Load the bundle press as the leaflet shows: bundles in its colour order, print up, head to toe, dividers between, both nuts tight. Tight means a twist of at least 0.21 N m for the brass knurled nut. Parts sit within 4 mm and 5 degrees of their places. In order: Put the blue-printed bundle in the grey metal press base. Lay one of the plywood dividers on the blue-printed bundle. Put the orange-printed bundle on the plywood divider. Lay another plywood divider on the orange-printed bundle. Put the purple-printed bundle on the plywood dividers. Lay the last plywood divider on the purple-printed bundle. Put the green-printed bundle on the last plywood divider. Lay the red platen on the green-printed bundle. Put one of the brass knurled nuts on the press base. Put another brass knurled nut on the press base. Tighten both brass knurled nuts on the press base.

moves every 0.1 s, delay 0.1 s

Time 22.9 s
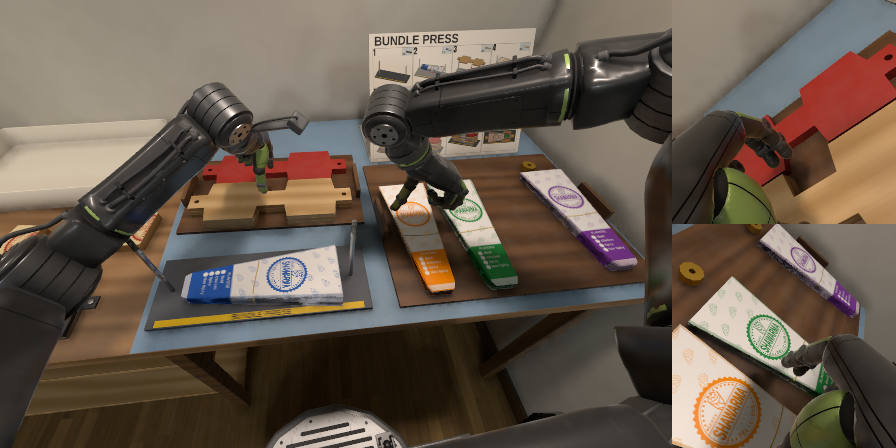C549 R544601346499600500599501512096t515491623i524603625m506604626r490540566l478539560e583527311 L465599364500600502508502400058t515490624i524417625m506417625r490460567l478461560e414576289 E490549

hold
hold
Le497493501
Le491483501
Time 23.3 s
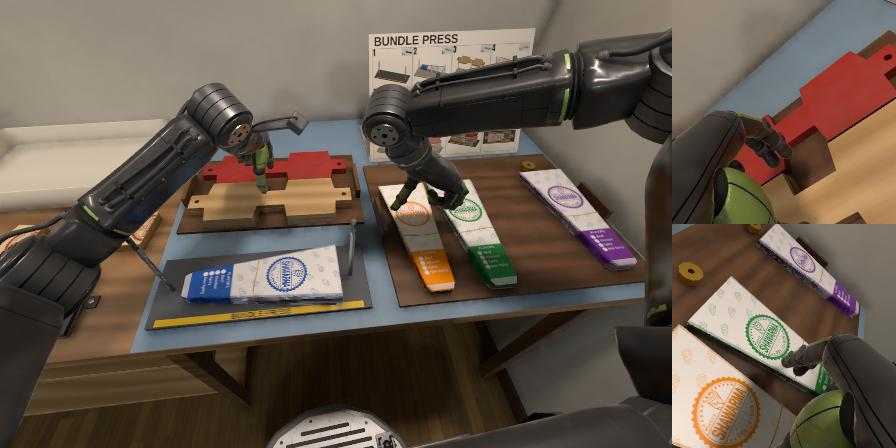C549 R544601347499600500599501512096t515491623i524603625m506604626r490540566l478539560e583527311 L465599364500600502508502400058t515490624i524417625m506417625r490460567l478461560e414576289 E490549

Le489475502
L500498499e488470501
L500498499e490468501
Le493469501
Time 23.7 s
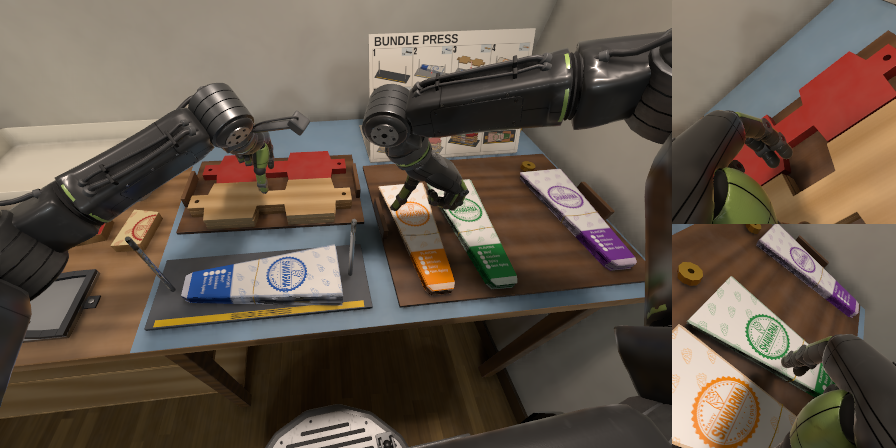C549 R544601346499600500599501512096t515491623i524603625m506604626r490540566l478539560e583527311 L465599364499600502508502400058t515490624i524417625m506417625r490460567l478461560e409566290 E490549

Le496469501
Le496469500
Re499500500 L500498499e499468500
Le501469499
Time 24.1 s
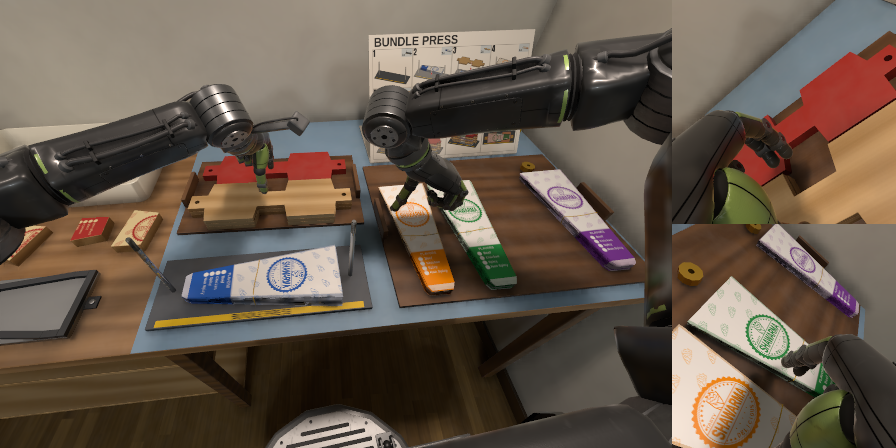C549 R544601346499600500599501512096t515491623i524603625m506604626r490540566l478539560e583527311 L465600364499600501508501400058t515490624i524417625m506417625r490460567l478461560e407549290 E490549

Le504468499
Le506470499
L500498499e507474499
Le504485499
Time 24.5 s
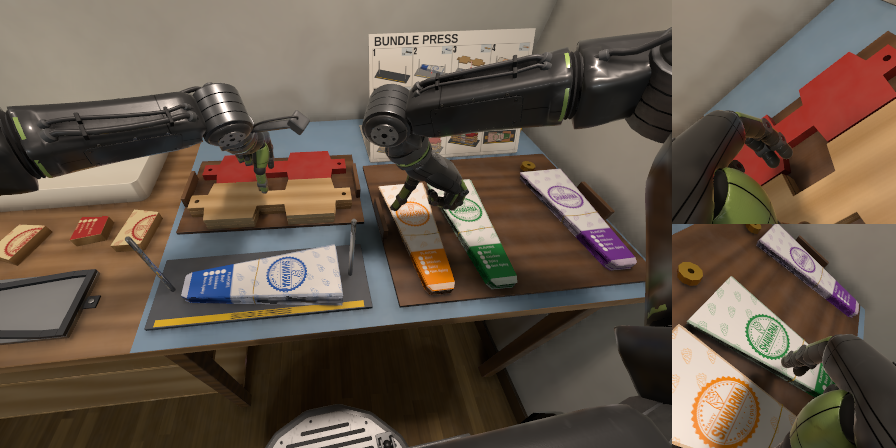C549 R544601347499600500599501512096t515491623i524603625m506604626r490540566l478539560e583527311 L465599364499600501508501400058t515490624i524417625m506417625r490460567l478461560e409536289 E490549

hold
hold
L501499490t500506500i500494500m500494500
L502498479t500518500i500482500m500482500
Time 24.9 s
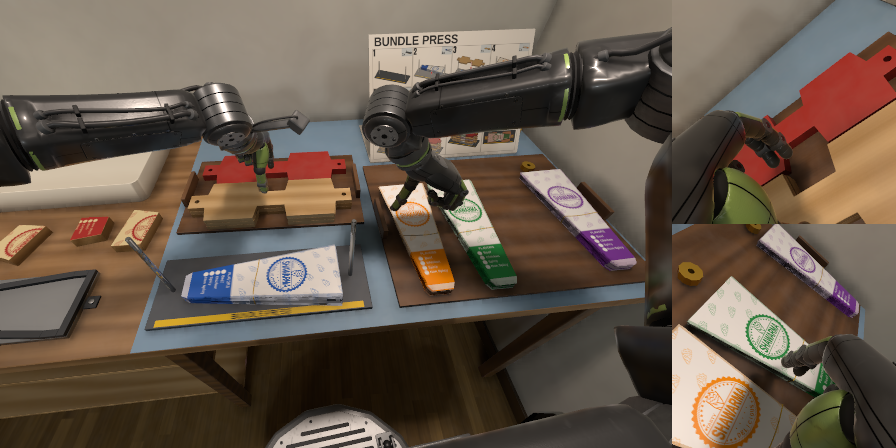C549 R544601346499600500599501512096t515491623i524603625m506604626r490540566l478539560e583527311 L465599363499600501508501400060t515491625i524415625m506416625r490460567l478461560e409535289 E490549

L504497466500499500500i500482500m500481500
L505497456t500513499e487491489
L506497451500499499500i500496500e487490488
L506497449e488492489
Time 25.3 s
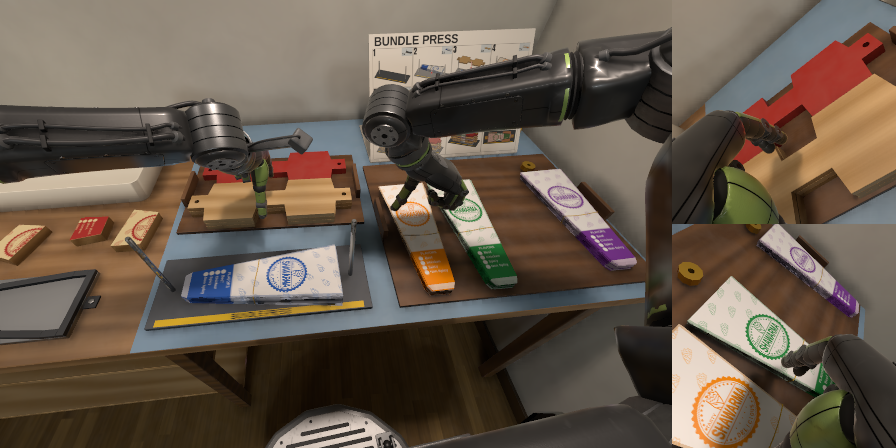C549 R544601346499600500599501512096t515491623i524603625m506604626r490540566l478539560e583527311 L467598348500600502509502400096t515508624i524397625m506397626r490460567l478461560e405532286 E490549

L506497448499499500500e491492491
L506498448
L506501450499499500500
L506504454499498500500
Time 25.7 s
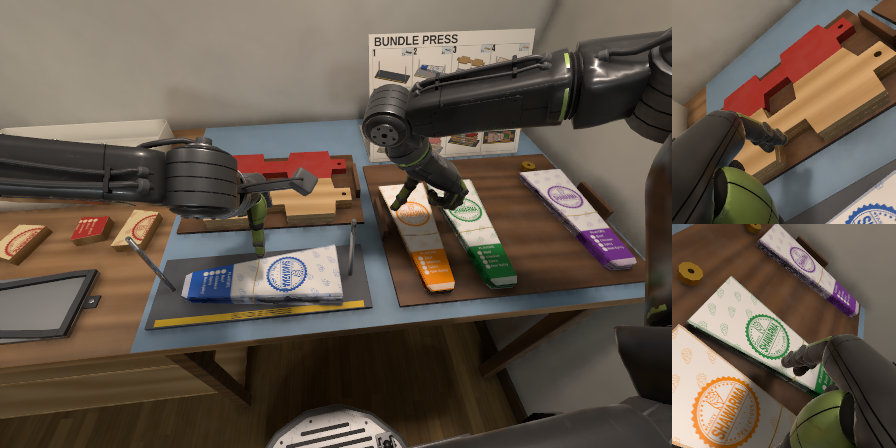C549 R544601347499600500599501512096t515491623i524603625m506604626r490540566l478539560e583527311 L470598324500600502511502401096t515509624i524399626m506397625r490460567l478461560e400529281 E490549

L504509466
L503512480e504503504
L501509491
hold
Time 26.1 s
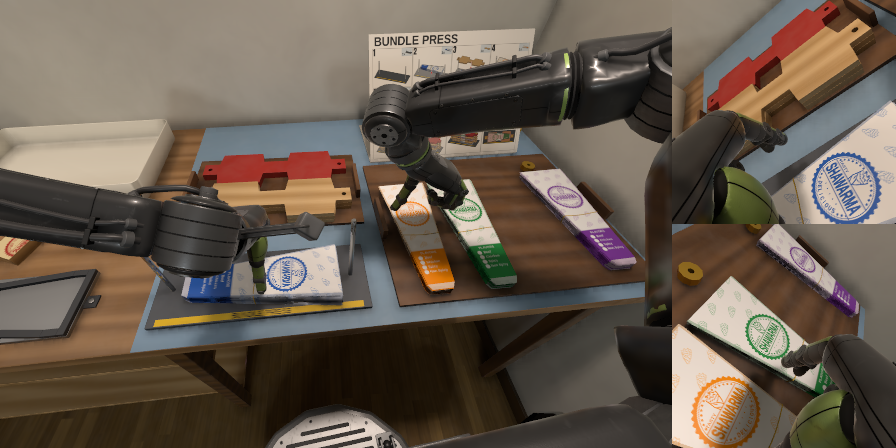C549 R544601347499600500599501512096t515491623i524603625m506604626r490540566l478539560e583527311 L471602314500600501512501401096t515509624i524399626m506397625r490460567l478461560e400529282 E490549

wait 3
L500499499
L499499499
hold
hold
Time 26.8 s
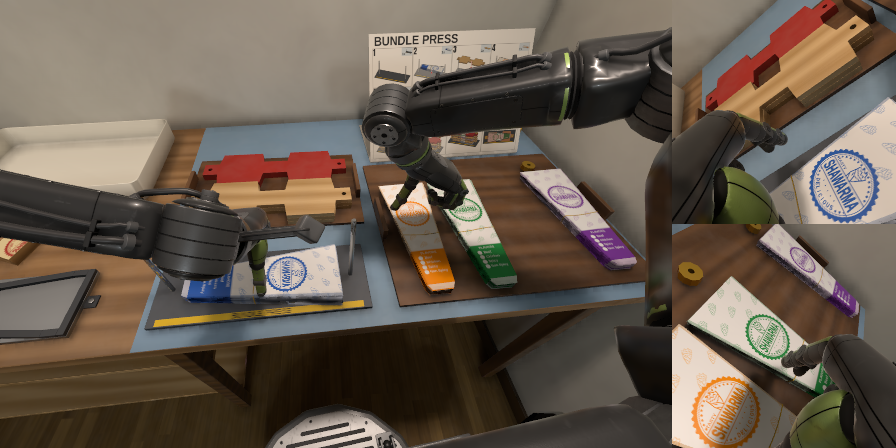C549 R544601347499600500599501512096t515491623i524603625m506604626r490540566l478539560e583527311 L471602314500600501512501401096t515509624i524399626m506397625r490460567l478461560e400530282 E490549

hold
L500508499t500503499i500495498m500497500
L499517499500501500500
L499523499
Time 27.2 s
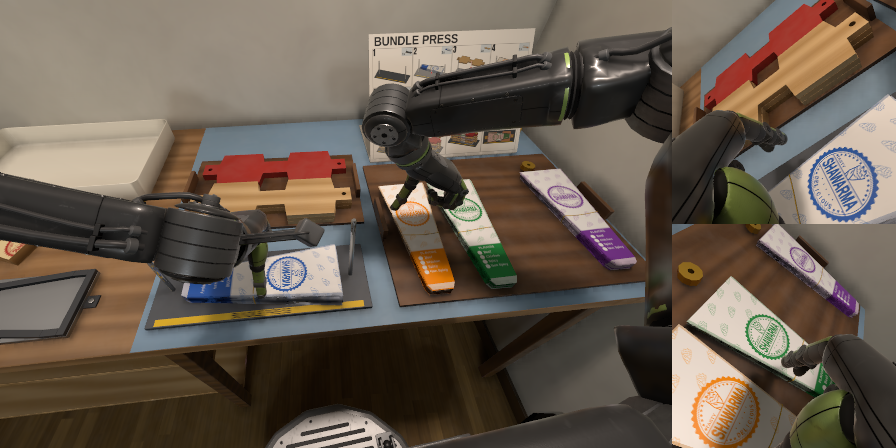C549 R544601347499600500599501512096t515491623i524603625m506604626r490540566l478539560e583527311 L471606314500600500511500401096t515511623i524398626m506395626r490460567l478461560e400532283 E490549

L499523499500501500500i500496499
L500520499
L500514499e503507504
L500511499
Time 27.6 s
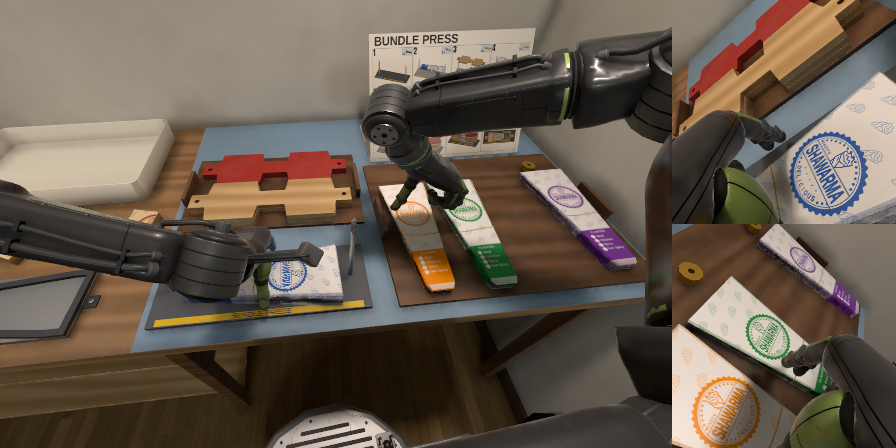C549 R544601347499600500599501512096t515491623i524603625m506604626r490540566l478539560e583527311 L471614314500600500510500401096t515512623i524395624m506394626r490460567l478461560e401538285 E490549

L500510499
hold
L499501499
hold
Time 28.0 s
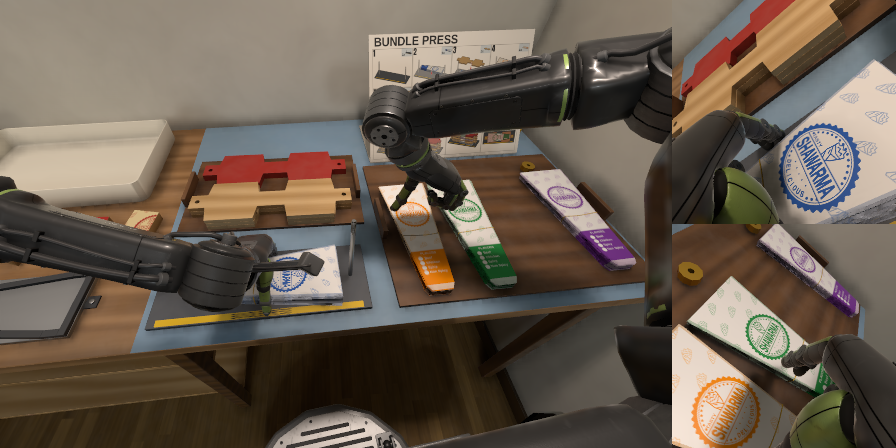C549 R544601347499600500599501512096t515491623i524603625m506604626r490540566l478539560e583527311 L471618314500600500510500401096t515512623i524394624m506394626r490460567l478461560e402540286 E490549

L500499499
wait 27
Lt500490502i500507501m500505500
hold
Lt500492501i500507501
Lt500496500i500505500m500505500
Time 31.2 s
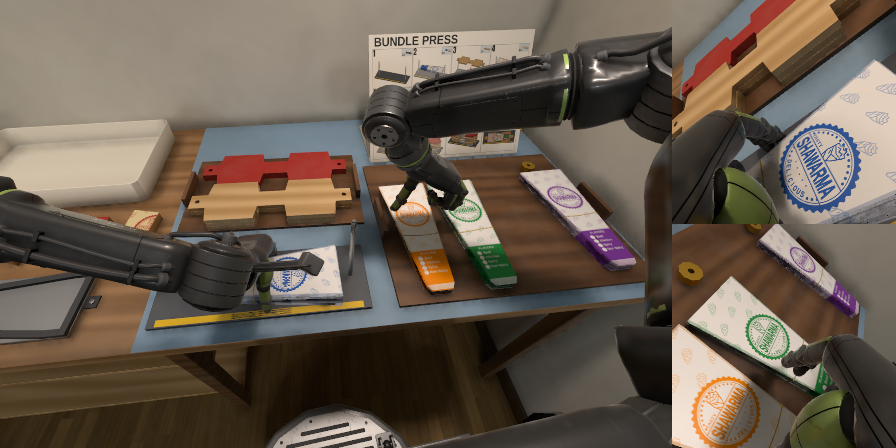C549 R544601347499600500599501512096t515491623i524603625m506604626r490540566l478539560e583527311 L471618314500600500510500401089t515504625i524401625m506398625r490460567l478461560e402540286 E490549

Lt500497500i500505500
Lt500502500i500499500m500505500
Lm500505500
Lm500505500
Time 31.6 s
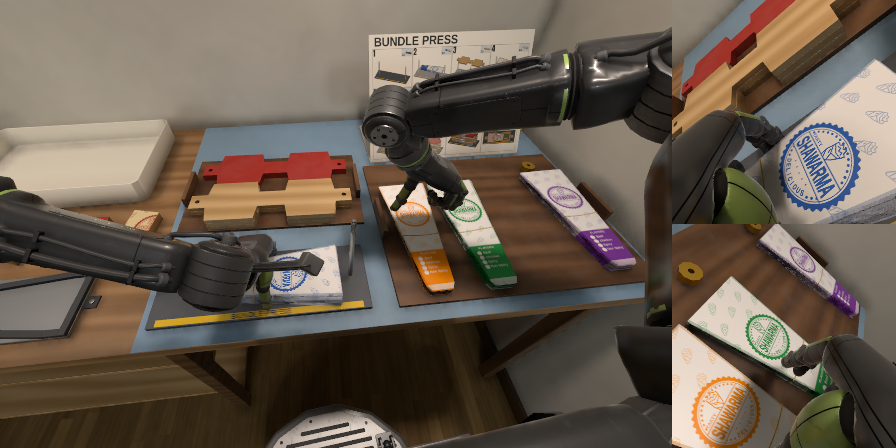C549 R544601347499600500599501512096t515491623i524603625m506604626r490540566l478539560e583527311 L471618313500600500511500401086t515504624i524402625m506403625r490460567l478461560e402540286 E490549

Lm500505500
Lm500505500
Lt500497501i500501501m500501500
Lt501491502i500504501m500502500r500500498l501500498
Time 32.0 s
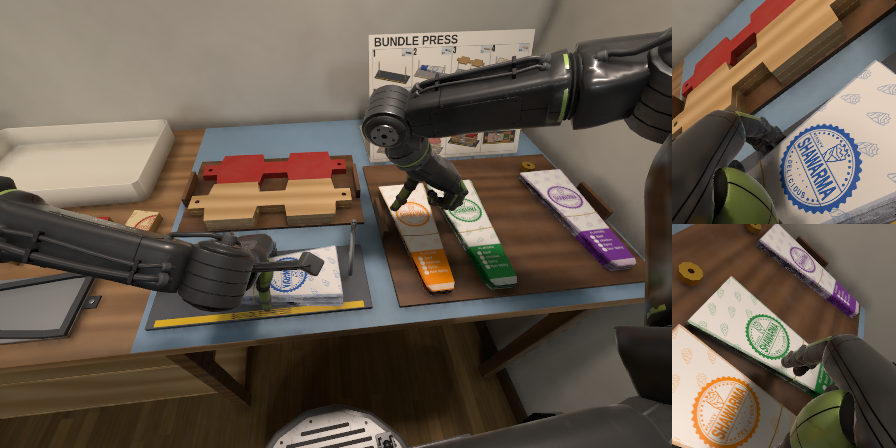C549 R544601347499600500599501512096t515491623i524603625m506604626r490540566l478539560e583527311 L471618314500600500510500401086t515506624i524401625m506408626r490460567l478461560e402540286 E490549

Lt501485502i500507501m500505500r500500497l501500497
Lt500485502i500507501m500507500
L499499500m500508499r500500497l501500497
L498499501r500500497
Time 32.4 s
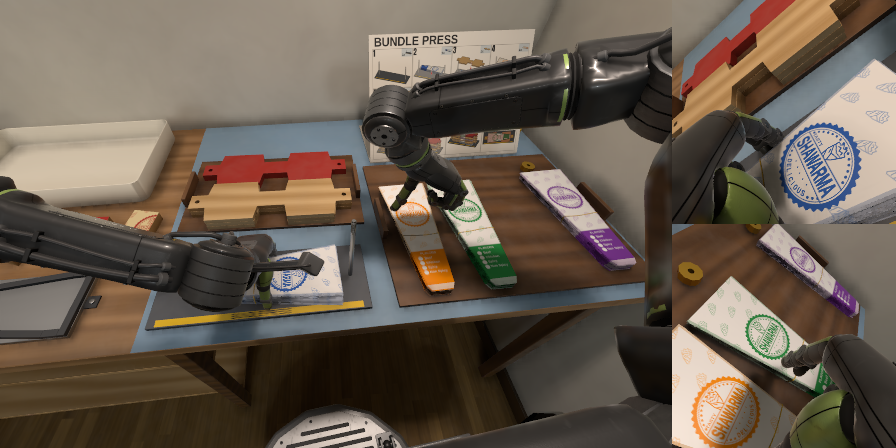C549 R544601347499600500599501512096t515491623i524603625m506604626r490540566l478539560e583527311 L471618314500600500510500401081t515502625i524405626m506407626r490460564l479461557e402540286 E490549

L498499501l501500498
Lt500487501r500500497l500500498
hold
Lr500500497l500500498
hold
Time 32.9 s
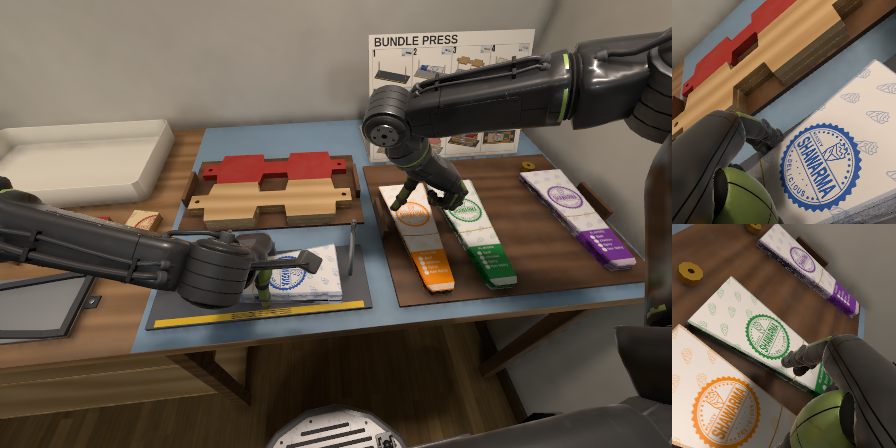C549 R544601347499600500599501512096t515491623i524603625m506604626r490540566l478539560e583527311 L470618314500600500511500401080t515502625i524405626m506408625r490460560l479461554e401540285 E490549

Lm500507500r500499498l500499498
hold
Lt500493501i500502500m500504500
L500500499t500499500i500501500m500501500r500501501l500501501
Lt500502500i500498500m500498500l500501501
Lt500504500i500499501m500496500
L500500499t500506499i500497500m500489500r500500502l500500502
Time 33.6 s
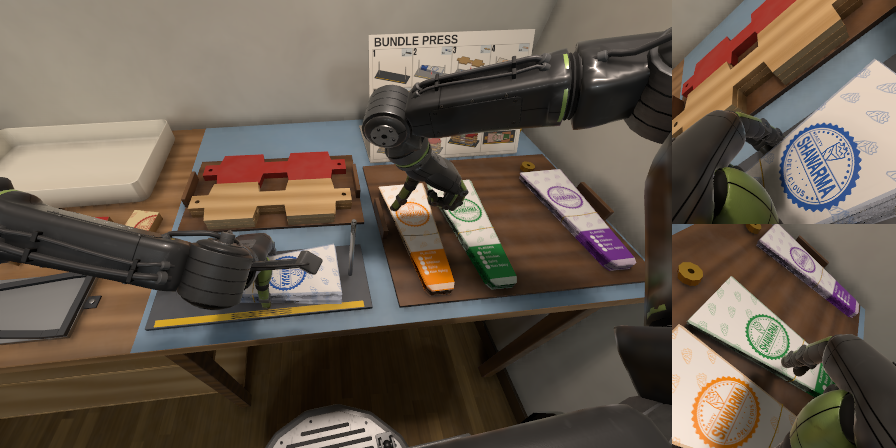C549 R544601347499600500599501512096t515491623i524603625m506604626r490540566l478539560e583527311 L470618314500600500511500401086t515505625i524402626m506405625r491461559l478461553e401540285 E490549

Lt500506498i500493498m500489499r500500502l501501502
L500498499t500505498i500492497m500493499r500499504l501500504
L500493499i500490497m500498500
L499488499t500501500i500494498r499499503l500500503
